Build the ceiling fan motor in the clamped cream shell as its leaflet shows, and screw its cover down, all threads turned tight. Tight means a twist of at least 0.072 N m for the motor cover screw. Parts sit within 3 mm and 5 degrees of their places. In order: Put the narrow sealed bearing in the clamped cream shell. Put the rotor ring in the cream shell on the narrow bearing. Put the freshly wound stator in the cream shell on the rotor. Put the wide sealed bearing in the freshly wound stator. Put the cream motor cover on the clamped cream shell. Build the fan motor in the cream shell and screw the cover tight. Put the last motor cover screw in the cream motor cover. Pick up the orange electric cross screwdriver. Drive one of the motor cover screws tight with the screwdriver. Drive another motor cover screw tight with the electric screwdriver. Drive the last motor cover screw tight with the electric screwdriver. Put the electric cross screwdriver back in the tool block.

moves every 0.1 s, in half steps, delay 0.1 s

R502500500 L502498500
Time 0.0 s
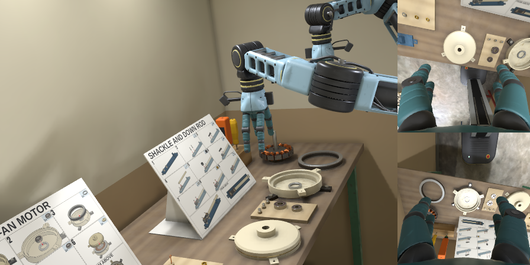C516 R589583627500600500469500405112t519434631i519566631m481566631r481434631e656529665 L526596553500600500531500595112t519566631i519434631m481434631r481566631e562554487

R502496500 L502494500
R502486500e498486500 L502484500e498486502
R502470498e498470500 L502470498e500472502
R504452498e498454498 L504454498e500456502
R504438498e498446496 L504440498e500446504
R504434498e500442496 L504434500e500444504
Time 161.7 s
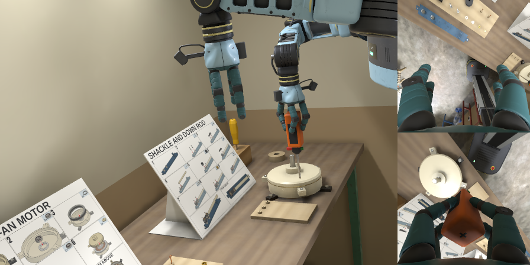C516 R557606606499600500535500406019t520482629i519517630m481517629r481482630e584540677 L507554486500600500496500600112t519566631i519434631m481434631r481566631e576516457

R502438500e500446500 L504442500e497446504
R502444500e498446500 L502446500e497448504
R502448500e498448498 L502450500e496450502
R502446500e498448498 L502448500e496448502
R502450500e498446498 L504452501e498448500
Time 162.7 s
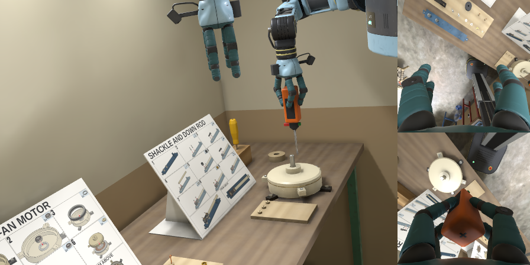C516 R557587606499600500535500406019t520482629i519517630m481517629r481482630e584521677 L507536487500600500496500600112t519566631i519434631m481434631r481566631e576497457

Ri501463477m501464478r501537477
R504496501i501463477m501464478r501537477
Ri501463477m501464478r501537477
R510504515i501463477m501464478r501537477
R514512531i501463477m501464478r501537477
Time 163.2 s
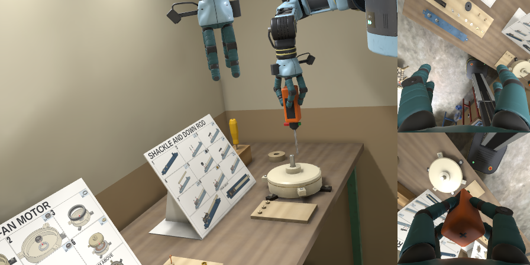C516 R557587606499600500535500406019t520482629i519517630m481517629r481482630e584521677 L507536487500600500497500600112t519566631i519434631m481434631r481566631e576497457

R522528562i501463477m501464478r501537477 L504498500
R525538590i501463476m501464477r501537476
R528548609i501463476m501464477r501537476
R531554621t498523490i501463477m501464478r501537477
R538556622i501463477m501464478r501537477
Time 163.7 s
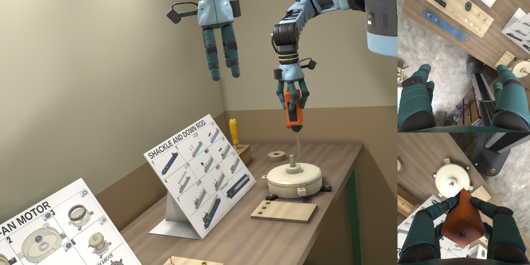C516 R561594620500600500535500406019t520482629i519517630m481517629r481482630e597521684 L507535487500600500496500600112t519566631i519434631m481434631r481566631e576497457

R547556621i501463477m501464478r501537477
R562556605i501463476m501464477r501537476
R575556587i501463477m501464478r501537476
R574548563i501463477m501464478r501537476
R564540540i501463477m501464478r501537476
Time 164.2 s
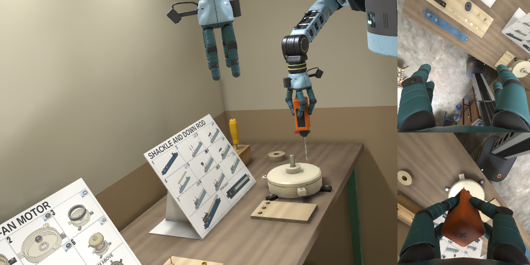C516 R572606642499600499535500406019t519482629i519517630m481517629r481482630e621517688 L507535487500600500496500600112t519566631i519434631m481434631r481566631e576497457

R541524521i501463477m501464478r501537476
hold
hold
R504498500
hold
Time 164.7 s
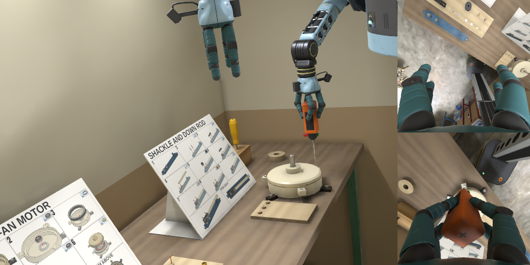C516 R578611646499600500535500406019t519482629i519517630m481517629r481482630e628514688 L507535487500600500496500600112t519566631i519434631m481434631r481566631e576497457

hold
hold
hold
hold
hold
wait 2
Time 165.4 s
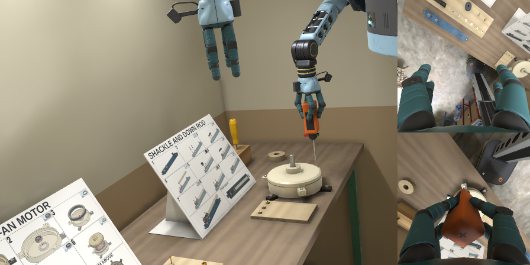C516 R579611646500600500535500406019t519482629i519517630m481517629r481482630e628514688 L507535487500600500496500600112t519566631i519434631m481434631r481566631e576497457

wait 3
R503506496
R503516496
R503520496
R504520498500498500500
R504516498
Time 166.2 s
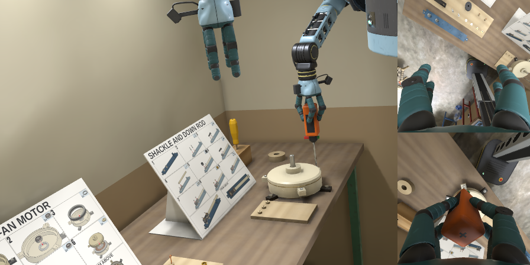C516 R579613645500600500535500406019t519482629i519517630m481517629r481482630e626515688 L507535487500600500496500600112t519566631i519434631m481434631r481566631e576497457

R504514498
R502512500
hold
hold
hold
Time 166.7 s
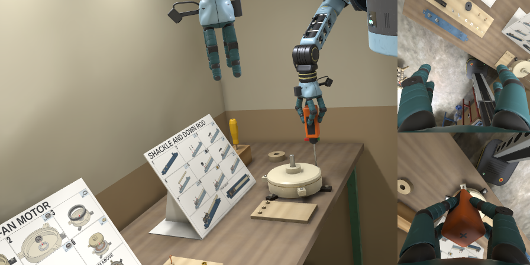C516 R579615645499600500536501407019t519482629i519517629m481517629r481482629e625516688 L508535486500600500496500600112t519566631i519434631m481434631r481566631e576497457

hold
Rt500524488r500537477
R504510501
R504510501
hold
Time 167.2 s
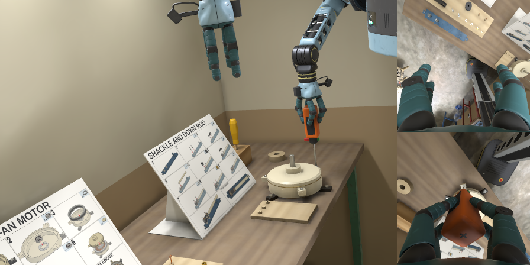C516 R579615645499600500536500407019t520483629i519517630m481517629r481482629e624516688 L508536486500600500496500600112t519566631i519434631m481434631r481566631e576497457

hold
R502510504
hold
hold
hold
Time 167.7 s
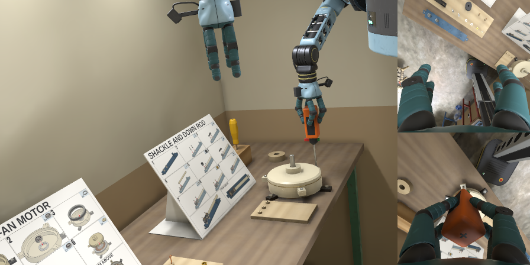C516 R579615645499600500536500407019t520483629i519517630m481517629r481482629e624516688 L508535486500600500496500600112t519566631i519434631m481434631r481566631e576497457

hold
hold
hold
hold
R504508501
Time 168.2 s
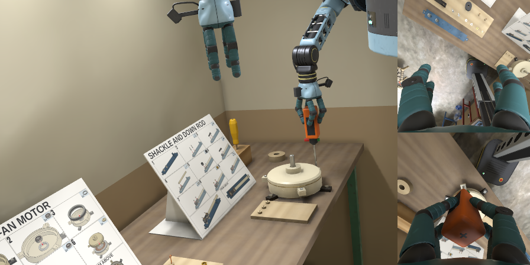C516 R579615645499600500536500407019t520483629i519517630m481517629r481482629e624516688 L508535486500600500496500600112t519566631i519434631m481434631r481566631e576497457

hold
hold
R502508502
hold
hold
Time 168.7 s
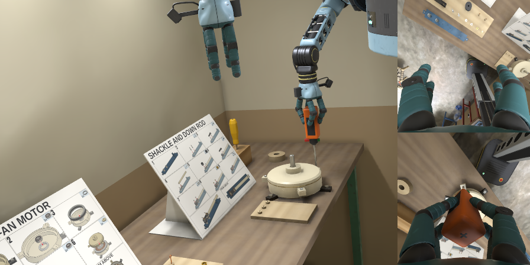C516 R579615645499600500536500407019t520483629i519517630m481517629r481482629e624516688 L508535486500600500496500600112t519566631i519434631m481434631r481566631e576497457

hold
hold
R502508502
hold
hold
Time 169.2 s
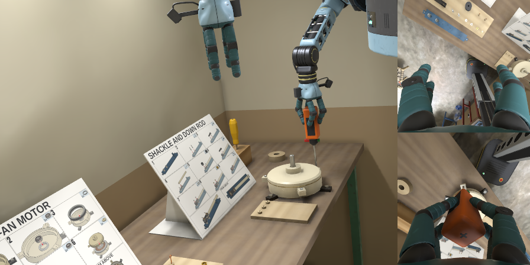C516 R579616645499600500536500407019t520483629i519517630m481517629r481482629e624516688 L508535486500600500496500600112t519566631i519434631m481434631r481566631e576497457

hold
hold
Rt498523489i501463477m501464477r501537477
hold
hold
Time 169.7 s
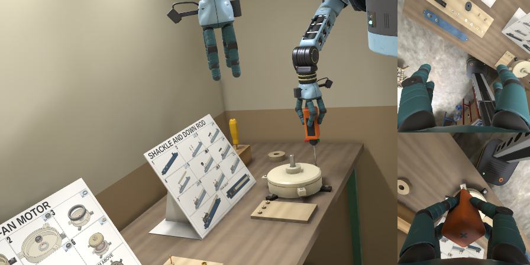C516 R579616645499600500536500407019t519482629i519517630m481517629r481482629e624516688 L508535486500600500496500600112t519566631i519434631m481434631r481566631e576497457

hold
R504508501
hold
hold
hold
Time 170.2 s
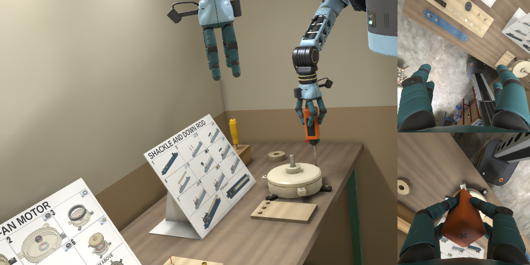C516 R579616645499600500536500407019t519482629i519517629m481517629r481482629e624516688 L508535486500600500497500600112t519566631i519434631m481434631r481566631e576497457

hold
hold
hold
hold
R502508502
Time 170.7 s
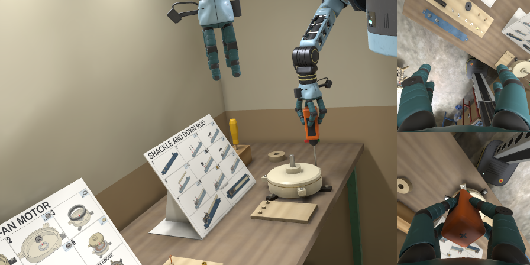C516 R579616645499600500537500407019t519482629i519517629m481517629r481482629e624516688 L508535486500600500496500600112t519566631i519434631m481434631r481566631e576497457

R502508502
hold
hold
hold
hold
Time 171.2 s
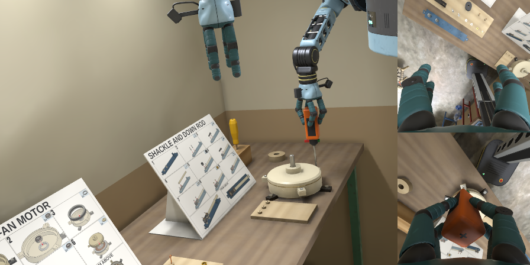C516 R579616645499600500537500407019t519482629i519517629m481517629r481482629e624516688 L508535486500600500496500600112t519566631i519434631m481434631r481566631e576497457

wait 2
R502502502
R502496502500502500500
R502492502500498500500
R502490502500492500500
R502480502e512498500
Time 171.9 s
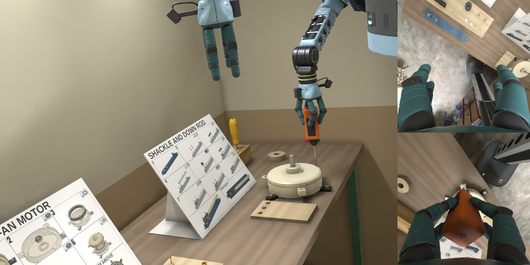C516 R579616645500600500539500408019t519482629i519517629m481517629r481482629e624516688 L507535487500600500496500600112t519566631i519434631m481434631r481566631e576497457

R502470500500496500500e520498501
R500454500
R496452502
R479452513500502500500
R459456525
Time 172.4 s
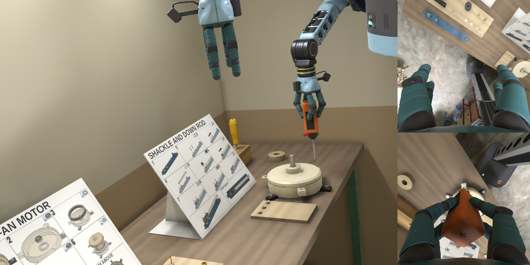C516 R578609646500600500542500409019t519482629i519517630m481517629r481482630e628515688 L508535487500600500496500600112t519566631i519434631m481434631r481566631e576497457

R429460541500504500500
R406462554500506500500
R391462562500506500500
R383460567500506502500
R381460567500506502500
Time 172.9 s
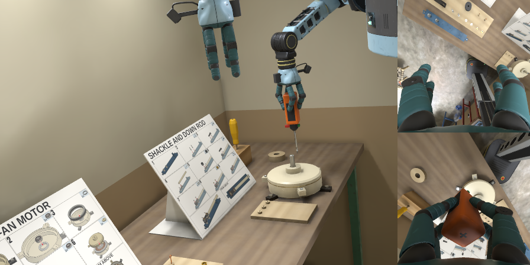C516 R562602655501600500539499408019t519482629i519517630m481517629r481482630e625515688 L507535487500600500497500600112t519566631i519434631m481434631r481566631e576497457

R381458567500506502500
R383458567502506502500
R381458567502506502500
R381460567502506502500
R381460567500506502500e407504479
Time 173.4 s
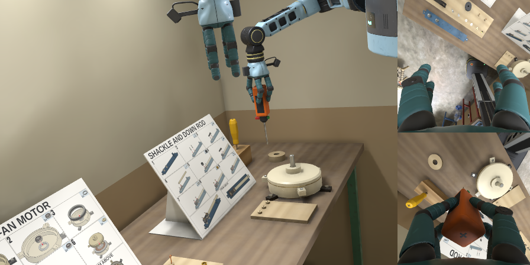C516 R538595670501600499535499406019t519482629i519517630m481517629r481482630e612518687 L507535487500600500497500600112t519566631i519434631m481434631r481566631e576497457

R383458567500508502500e400502470
R384458569502508502500e399498462
R387460567
R393462564504506501500
R411468549
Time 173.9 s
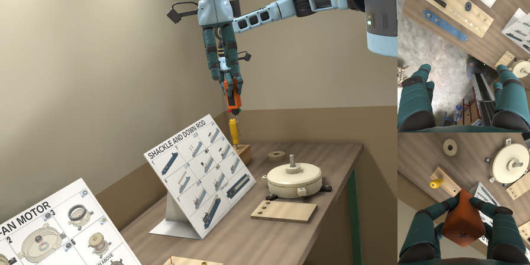C516 R515587684501600498531498405019t519482629i519517630m481517629r481482630e593519682 L507535487500600500496500600112t519566631i519434631m481434631r481566631e576497457

R436474536
R464484521
R485490510502502502500
hold
hold
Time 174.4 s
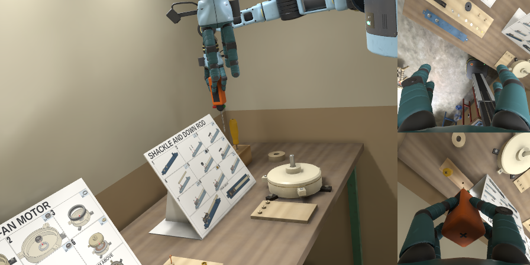C516 R504584690501600499529499404019t519482629i519517630m481517629r481482630e579519673 L507535487500600500496500600112t519566631i519434631m481434631r481566631e577497457

R504496500502500502500
hold
Rt500523490m501464477
hold
R504500498 L504504498
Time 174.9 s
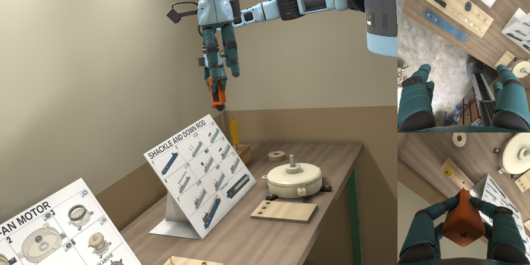C516 R504584691500600500529500404019t520482629i519517630m481517629r481482630e579520673 L507535487500600500496500600112t519566631i519434631m481434631r481566631e576497457

R504512498e493514493 L504514498e497516504
R503530496e493532493 L504532498e495534505
R503548496e493548493 L504552498e496550502
R503556496e493556493 L504562498e496556502
R504558498e493558495 L504562498e496558502
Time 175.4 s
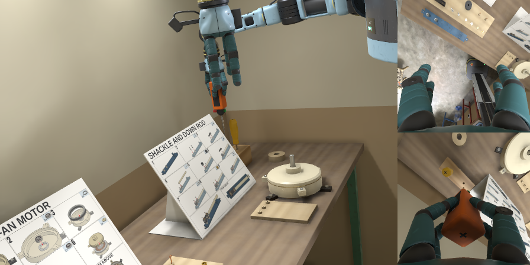C516 R504590691500600500529500404019t520482629i519517630m481517629r481482630e578523673 L507541487500600500496500600112t519566631i519434631m481434631r481566631e576501457

R506558497e493560495 L504562498e496560502
R506552497e493556495 L504554498e496556502
R506544497e493550495 L506548497e497550504
R504542498e493550495 L504546498e497550504
R504536498e493548495 L504542498e497548506
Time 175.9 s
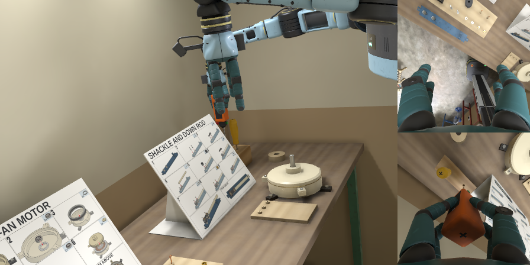C516 R504601691500600500529500404019t520482629i519517630m481517629r481482630e578534673 L507552487500600500496500600112t519566631i519434631m481434631r481566631e576512456

R504526498e496538497 L504528498e495538507
hold
R504500498
Rt498522490i501463477m501464477r501537476
hold
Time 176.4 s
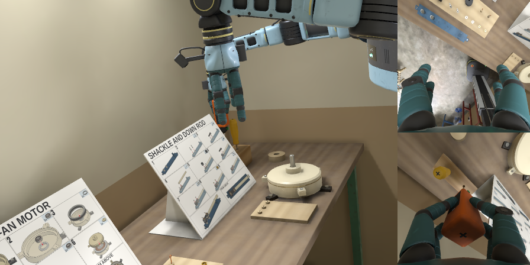C516 R504606691500600500529500404019t520482629i519517630m481517629r481482630e579541673 L507557487500600500497500600112t519566631i519434631m481434631r481566631e576518457

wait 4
L504500498
hold
hold
R505504495
R505512495
R505518495
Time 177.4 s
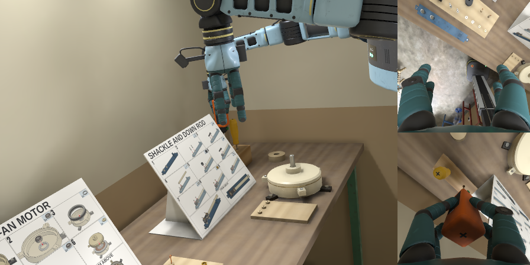C516 R504606691500600500529500404019t519482629i519517630m481517629r481482630e579541673 L507557487500600500496500600112t519566631i519434631m481434631r481566631e576518457

R506518497
R504520498
R504524498
R503536496
R504550498
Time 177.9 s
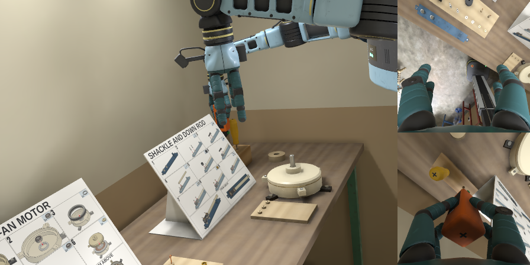C516 R504610690500600500529500404019t519482629i519517630m481517629r481482630e578543673 L507557487500600500497500600112t519566631i519434631m481434631r481566631e576518457

R504558498
R504560498
R503550496
R504538498i501463477m501464477r501537476
Ri501463477m501464477r501537476
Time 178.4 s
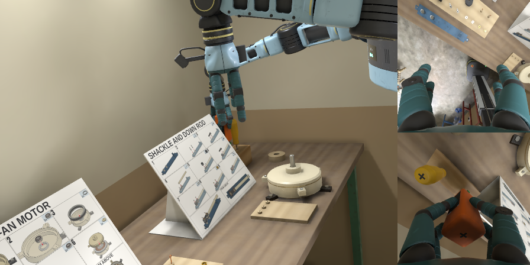C516 R504622690500600500529499404019t519482629i519517630m481517629r481482630e576548670 L507557487500600500496500600112t519566631i519434631m481434631r481566631e576518457

R506508497i501463477m501464477r501537476
Ri501463477m501464477r501537476
Ri501463477m501464477r501537476
Ri501463477m501464477r501537476
Ri501463477m501464477r501537476
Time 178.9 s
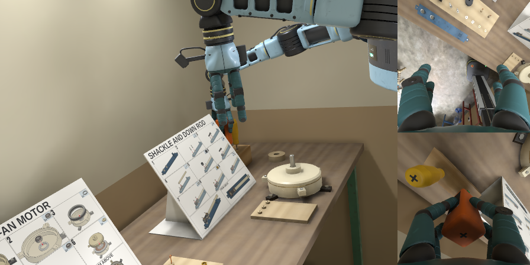C516 R504625690500600500529500404019t519482629i519517630m481517629r481482630e576549670 L507557487500600500496500600112t519566631i519434631m481434631r481566631e576518457

R502500498t500512496i501479491m501480491r501521491
Rt500500501i500500501m500501500r500501500
Rt500498500i500502500m500502500r500498500
Rt500496500i500504500m500504500r500496500
Rt499490500i500510500m500510500r500491500
Rt499488501i500512500m500513501r500488501
Ri500511500r500489501
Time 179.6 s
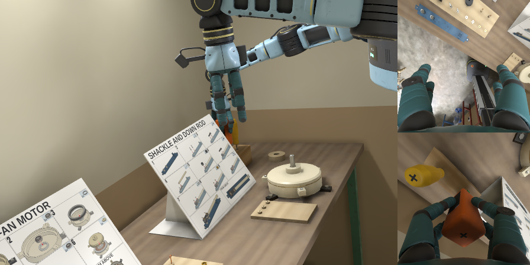C516 R504625690500600500529500404029t519477630i519522630m481522630r481478630e575549669 L507557487500600500496500600112t519566631i519434631m481434631r481566631e576518457

Rt500496501i500505501m500505501r500495501
hold
hold
hold
hold
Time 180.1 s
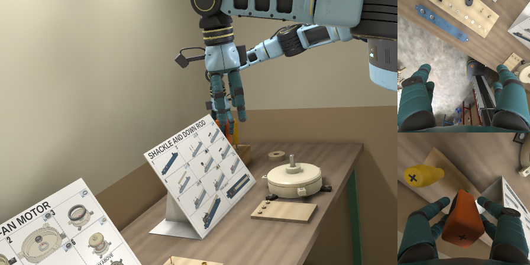C516 R504625690500600500529500404047t519468631i519531631m481531631r481469631e576549669 L507557487500600500496500600112t519566631i519434631m481434631r481566631e576518457

R504484498t500494500i500507500m500507500r500493500
R504468498
R504444500
R504426500
R504412498t500499500
R504410498
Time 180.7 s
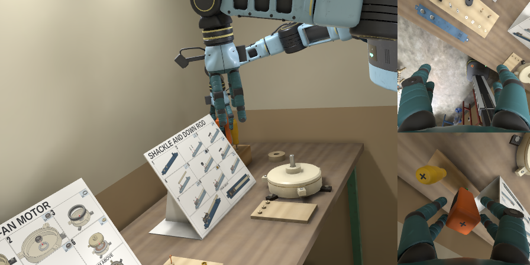C516 R504618690500600500529500404059t519463631i519538631m481537631r481462631e577546672 L507557487500600500496500600112t519566631i519434631m481434631r481566631e576518457

R504424498
R504442498
R502464498
hold
hold
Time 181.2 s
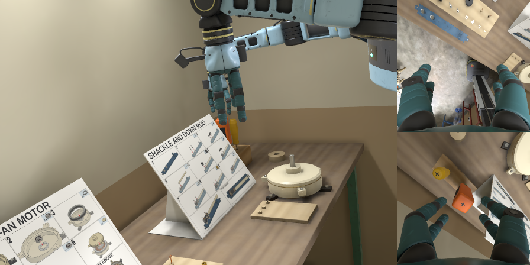C516 R504604690500600500529500404059t519462631i519538631m481538631r481462631e579541674 L507557487500600500496500600112t519566631i519434631m481434631r481566631e576518457

hold
hold
hold
hold
hold
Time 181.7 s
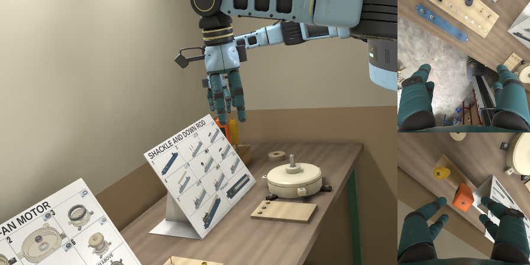C516 R504604690500600500529500404059t519462631i519538631m481538631r481462631e579541674 L507557487500600500496500600112t519566631i519434631m481434631r481566631e576518457

hold
hold
hold
